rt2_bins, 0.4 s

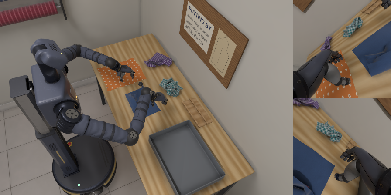R 634 -79 95, 0 0 -100, 99 17 0, 55, tips 15 11 125, 21 82 125, 4 82 126, -13 83 121, -28 84 109. L 511 213 100, 0 0 -100, -100 -7 0, 70, tips 15 -4 125, 21 -89 125, 4 -89 125, -12 -89 122, -28 -92 108. Base. Camera 181 -938 1414, 24 56 -79, 92 -38 1

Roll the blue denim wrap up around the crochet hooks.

0 115 135 128 128 128 126 0 128 109 126 128 148 127 128 147 128 128 146 128 128 145 122 135 125 127 128 128 118 152 128 115 128 128 142 128 128 142 128 128 139 128 128 140 128 128 128 128
